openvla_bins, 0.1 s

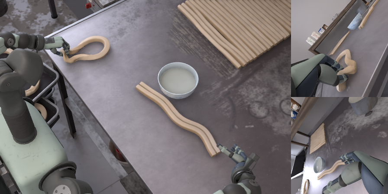R 260 159 1465, -55 -62 56, 63 13 77, 81, tips 13 -10 103, 18 89 104, 3 90 105, -11 90 102. L -340 -187 1984, 40 42 82, -87 45 20, 5, tips 13 -26 105, 17 -44 106, 3 -43 105, -11 -38 102. Camera 1559, 0 -57 -82

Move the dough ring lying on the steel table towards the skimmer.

128 128 128 128 128 128 255 128 128 128 128 128 128 128 128 128 128 128 128 128 128 128 128 127 128 0 128 128 128 128 127 129 128 128 128 128 128 128
